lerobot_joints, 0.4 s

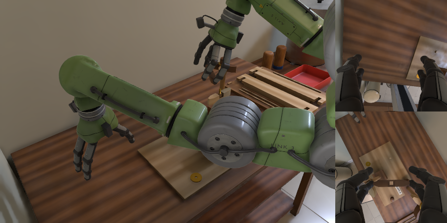R joints -29 12 67 40 62 -127 96, 540 141 1068, 12 39 -91, 96 -27 1, 79, tips 18 -48 147, 18 48 147, -18 50 146, -18 -50 147. L joints 42 -6 77 37 141 130 -154, 455 491 957, 13 -6 -99, 39 -91 10, 126, tips 18 74 147, 18 -74 147, -18 -74 147, -18 74 147. Torso joints 752. Base. Camera -97 543 1466, 74 -31 -59, -42 -91 -5
{"right_j1.pos": -29.1, "right_j2.pos": 12.0, "right_j3.pos": 67.4, "right_j4.pos": 40.5, "right_j5.pos": 61.8, "right_j6.pos": -126.6, "right_j7.pos": 95.8, "right_grip.pos": 63, "right_thumb_x.pos": 18.4, "right_thumb_y.pos": -47.7, "right_thumb_z.pos": 146.9, "right_index_x.pos": 18.4, "right_index_y.pos": 47.6, "right_index_z.pos": 146.6, "right_middle_x.pos": -18.4, "right_middle_y.pos": 50.0, "right_middle_z.pos": 146.5, "right_ring_x.pos": -18.4, "right_ring_y.pos": -49.8, "right_ring_z.pos": 146.6, "left_j1.pos": 42.0, "left_j2.pos": -5.8, "left_j3.pos": 76.5, "left_j4.pos": 36.8, "left_j5.pos": 140.6, "left_j6.pos": 130.3, "left_j7.pos": -153.6, "left_grip.pos": 100, "left_thumb_x.pos": 18.4, "left_thumb_y.pos": 74.0, "left_thumb_z.pos": 146.6, "left_index_x.pos": 18.4, "left_index_y.pos": -74.1, "left_index_z.pos": 146.5, "left_middle_x.pos": -18.4, "left_middle_y.pos": -74.1, "left_middle_z.pos": 146.5, "left_ring_x.pos": -18.4, "left_ring_y.pos": 74.1, "left_ring_z.pos": 146.5, "t1.pos": 752.5, "forward.pos": 0.0, "left.pos": 0.0, "turn_left.pos": 0.0}

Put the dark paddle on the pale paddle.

{"right_j1.pos": -25.7, "right_j2.pos": 0.7, "right_j3.pos": 78.1, "right_j4.pos": 41.5, "right_j5.pos": 85.0, "right_j6.pos": -137.5, "right_j7.pos": 81.7, "right_grip.pos": 63, "right_thumb_x.pos": 18.4, "right_thumb_y.pos": -47.9, "right_thumb_z.pos": 146.9, "right_index_x.pos": 18.4, "right_index_y.pos": 47.9, "right_index_z.pos": 146.6, "right_middle_x.pos": -18.4, "right_middle_y.pos": 39.0, "right_middle_z.pos": 146.5, "right_ring_x.pos": -18.4, "right_ring_y.pos": -39.8, "right_ring_z.pos": 145.6, "left_j1.pos": 42.0, "left_j2.pos": -5.4, "left_j3.pos": 76.3, "left_j4.pos": 36.6, "left_j5.pos": 140.6, "left_j6.pos": 130.2, "left_j7.pos": -153.4, "left_grip.pos": 100, "left_thumb_x.pos": 18.4, "left_thumb_y.pos": 74.0, "left_thumb_z.pos": 146.6, "left_index_x.pos": 18.4, "left_index_y.pos": -74.1, "left_index_z.pos": 146.5, "left_middle_x.pos": -18.4, "left_middle_y.pos": -74.1, "left_middle_z.pos": 146.5, "left_ring_x.pos": -18.4, "left_ring_y.pos": 74.1, "left_ring_z.pos": 146.5, "t1.pos": 752.4, "forward.pos": 0.0, "left.pos": 0.0, "turn_left.pos": 0.0}
